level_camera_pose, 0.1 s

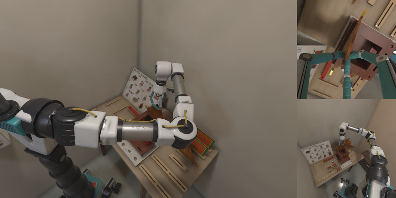R 105 718 670, 1 100 1, -76 1 -65, 2, tips 0 -11 199, 5 3 199, -3 3 199. Base. Camera 1037, 5 69 72, 100 -7 0
R526679418501600501424501435002t500500500i500500500m500500500 B500500500

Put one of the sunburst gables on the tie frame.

R526680418501600501424501435000t500510497i488493495m512492494
